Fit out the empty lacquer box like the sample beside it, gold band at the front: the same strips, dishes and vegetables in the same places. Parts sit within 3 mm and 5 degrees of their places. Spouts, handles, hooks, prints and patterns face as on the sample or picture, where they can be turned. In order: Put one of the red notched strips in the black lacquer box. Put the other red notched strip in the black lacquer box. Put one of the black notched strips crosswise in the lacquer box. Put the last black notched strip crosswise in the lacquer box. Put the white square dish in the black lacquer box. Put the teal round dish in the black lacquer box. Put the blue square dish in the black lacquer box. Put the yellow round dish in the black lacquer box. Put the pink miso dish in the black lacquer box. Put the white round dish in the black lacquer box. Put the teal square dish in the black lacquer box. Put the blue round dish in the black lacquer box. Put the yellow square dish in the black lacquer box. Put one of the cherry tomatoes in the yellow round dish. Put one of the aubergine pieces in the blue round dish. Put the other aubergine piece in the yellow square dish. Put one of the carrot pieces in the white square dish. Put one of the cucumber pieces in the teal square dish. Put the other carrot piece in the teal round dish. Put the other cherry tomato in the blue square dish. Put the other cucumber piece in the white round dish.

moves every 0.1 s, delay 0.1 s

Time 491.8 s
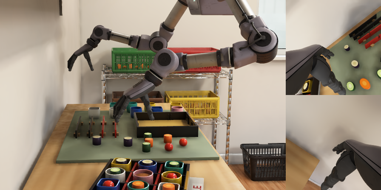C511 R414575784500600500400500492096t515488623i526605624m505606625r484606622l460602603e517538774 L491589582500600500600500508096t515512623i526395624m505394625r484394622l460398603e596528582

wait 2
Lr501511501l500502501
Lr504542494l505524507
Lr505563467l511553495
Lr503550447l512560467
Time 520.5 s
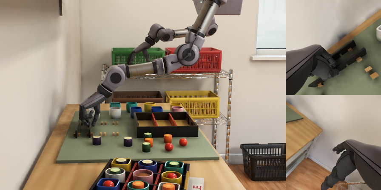C511 R492575827500600500400500492096t515488623i526605624m505606625r484606622l460602603e593521857 L444612645500600500600500508001t517464625i521448624m505447625r489460566l473462560e543544670

L500498500
L500489500500502500500
L500478500500505500500
L501464500500508500500
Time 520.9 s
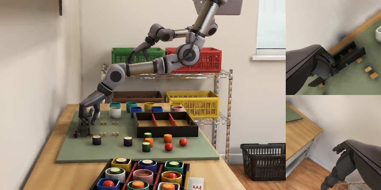C511 R492575827500600500400500492096t515488623i526605624m505606625r484606622l460602603e593521857 L444608646500600500600500505001t517462625i521446625m505445625r489460566l473462560e544545669

L505457501500511500500
L516469503500515500500
L528484505501518500500
L536497507501520499500
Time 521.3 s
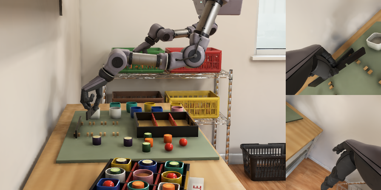C511 R492575827500600500400500492096t515488623i526605624m505606625r484606622l460602603e593520857 L450595647500600500599500485001t517462625i521446625m505445625r489460566l473462560e552547664

L537500508501520500500
L537501508501520500500
L538501507500520499500
L538501507500520499500
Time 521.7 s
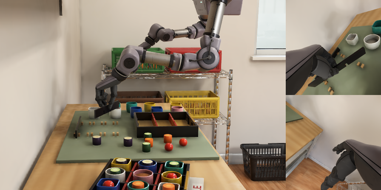C511 R492575827500600500400500492096t515488623i526605624m505606625r484606622l460602603e593520857 L466595650500600499591500458001t517462625i521446625m505445625r489460566l473462560e565548657

L537501508501519500500
L537501508501519500500
L538501507501520499500
L537500507501520499500
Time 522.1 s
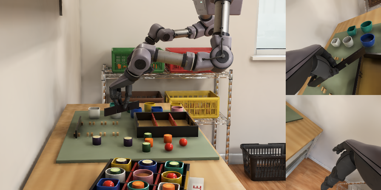C511 R492575827500600500400500492096t515488623i526605624m505606625r484606622l460602603e593520857 L481595653499600500576500435001t517462625i521446625m505445625r489460566l473462560e577546650

L538500507501520499500
L537501508500519500500
L537501507500519500500
L538501508501520499500
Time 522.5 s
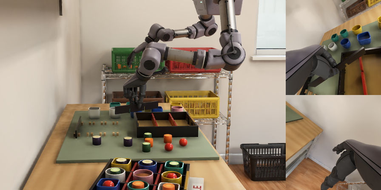C511 R492575827500600500400500492096t515488623i526605624m505606625r484606622l460602603e593520857 L496595657499600499555500416001t517462625i521446625m505445625r489460566l473462560e587543643

L537500507501519499500
L537501508501519499500
L536501507500519499500
L531504506500519500500
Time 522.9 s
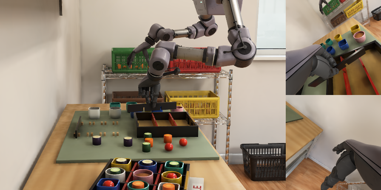C511 R492575827500600500400500492096t515488623i526605624m505606625r484606622l460602603e593520857 L511595660500600500530500404001t517462625i521446625m505445625r489460566l473462560e596539638

L526507505500518500500
L517511503501513499500
L507511502501509499500
L501507500
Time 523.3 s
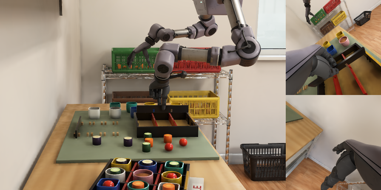C511 R492575827500600500400500492096t515488623i526605624m505606625r484606622l460602603e593521857 L519599662500600501509501400001t517462625i521446625m505445625r489460566l473462560e597539640

hold
hold
L500500500
L500501500500501500500
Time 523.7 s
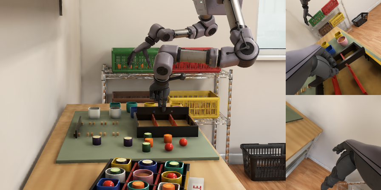C511 R492575827500600500400500492096t515488623i526605624m505606625r484606622l460602603e593521857 L519599662500600501508501400001t517462625i521446625m505445625r489460566l473462560e597540641

L500502499
L499503498500502501500
L500503498
L500504499
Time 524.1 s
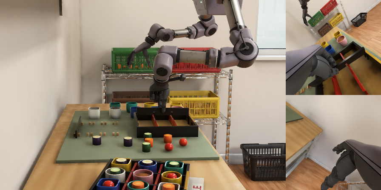C511 R492575827500600500400500492096t515488623i526605624m505606625r484606622l460602603e593521857 L519600661499600501506501400001t517462625i521446625m505445625r489460566l473462560e596540641

L501504500
L501503500
L501503500500500499500
L500503500
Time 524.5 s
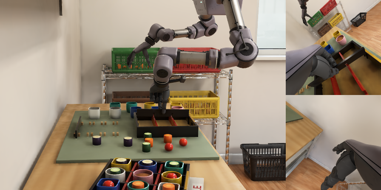C511 R492575827500600500400500492096t515488623i526605624m505606625r484606622l460602603e593521857 L519602661500600501506501400001t517462625i521446625m505445625r489460566l473462560e596540642

L500502500500500499500
hold
L500500500
hold
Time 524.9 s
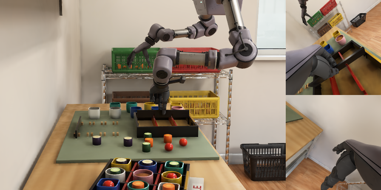C511 R492575827500600500400500492096t515488623i526605624m505606625r484606622l460602603e593521857 L519602661501600501506501400001t517462625i521446625m505445625r489460566l473462560e596541642

hold
hold
L499501500499500501500
L499502501
L500503501
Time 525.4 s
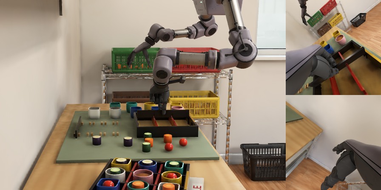C511 R492575827500600500400500492096t515488623i526605624m505606625r484606622l460602603e593521857 L519603661500600500506500400001t517462625i521446624m505445625r489460566l473462560e596541643

hold
L500503499
L500504500501500499500
L500504500501500498500
